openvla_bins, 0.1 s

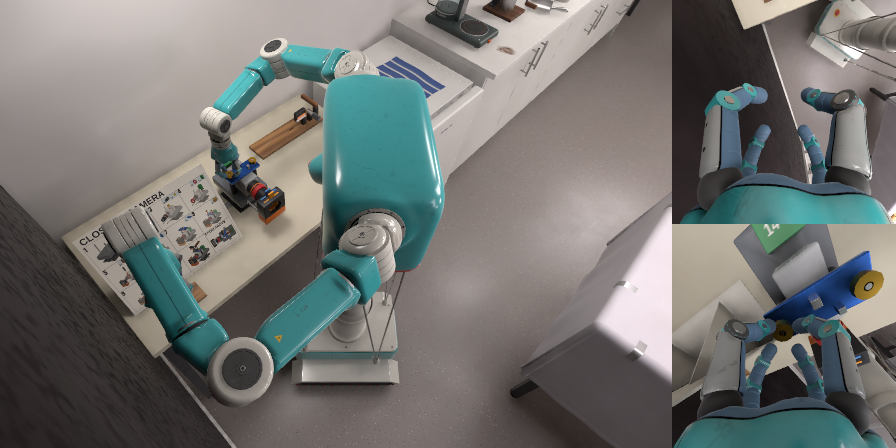R -354 -176 1382, -3 56 83, 86 44 -27, 30, tips 0 -21 123, 22 0 123, 0 22 123, -21 0 123. L -345 133 862, -4 56 83, 28 -79 55, 53, tips 0 33 123, 33 0 123, 0 -33 123, -33 0 123. Base. Camera 2064, 4 -56 -83

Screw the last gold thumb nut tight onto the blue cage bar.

127 128 129 129 116 111 60 128 128 128 128 128 128 128 128 128 128 128 128 128 128 128 128 128 128 107 128 128 128 128 128 128 128 128 128 128 128 128 128 128 128
